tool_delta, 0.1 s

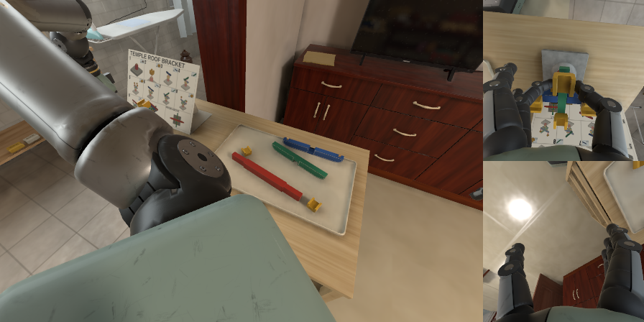R 494 305 136, 0 100 0, -42 0 91, 126, tips 0 -75 145, 23 74 147, 0 74 147, -23 74 147. L -442 401 569, 2 100 0, -89 2 46, 28, tips 0 24 144, 23 -78 145, 0 -22 146, -23 -77 145. Base. Head 65 48. Camera 599, 0 75 67, 100 0 0

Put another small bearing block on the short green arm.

R500500500 L500500504500500500485t500481493i500500500m500529487r500500500 B500500500
